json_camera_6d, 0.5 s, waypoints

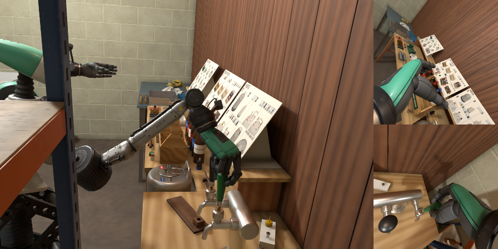R 97 142 791, -7 95 31, 80 24 -55, 18, tips 16 31 124, 23 61 124, 6 66 126, -10 40 61, -21 40 55. L -370 -269 1444, 99 16 -3, -7 29 -96, 96, tips 15 12 123, 21 -106 124, 4 -106 125, -13 -107 122, -28 -104 102. Base. Camera 1494, 6 -95 -31
{"right": {"position": [0.097, 0.142, 0.791], "rotation": [0.597, -0.209, 0.774, 0.799, 0.245, -0.550], "gripper": 0.018, "thumb": [0.016, 0.031, 0.124], "index": [0.023, 0.061, 0.124], "middle": [0.006, 0.066, 0.126], "ring": [-0.010, 0.040, 0.061], "little": [-0.021, 0.040, 0.055]}, "left": {"position": [-0.370, -0.269, 1.444], "rotation": [0.140, -0.946, -0.293, -0.073, 0.286, -0.956], "gripper": 0.096, "thumb": [0.015, 0.012, 0.123], "index": [0.021, -0.106, 0.124], "middle": [0.004, -0.106, 0.125], "ring": [-0.013, -0.107, 0.122], "little": [-0.028, -0.104, 0.102]}, "base": [0.000, 0.000, 0.000]}

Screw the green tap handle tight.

{"right": {"position": [0.095, 0.141, 0.786], "rotation": [0.937, -0.043, 0.346, 0.341, 0.319, -0.884], "gripper": 0.019, "thumb": [0.016, 0.030, 0.124], "index": [0.023, 0.062, 0.124], "middle": [0.006, 0.067, 0.126], "ring": [-0.010, 0.040, 0.061], "little": [-0.021, 0.040, 0.054]}, "left": {"position": [-0.370, -0.269, 1.444], "rotation": [0.140, -0.946, -0.294, -0.073, 0.286, -0.955], "gripper": 0.096, "thumb": [0.015, 0.012, 0.123], "index": [0.021, -0.106, 0.124], "middle": [0.004, -0.106, 0.125], "ring": [-0.013, -0.107, 0.122], "little": [-0.028, -0.104, 0.102]}, "base": [0.000, 0.000, 0.000]}
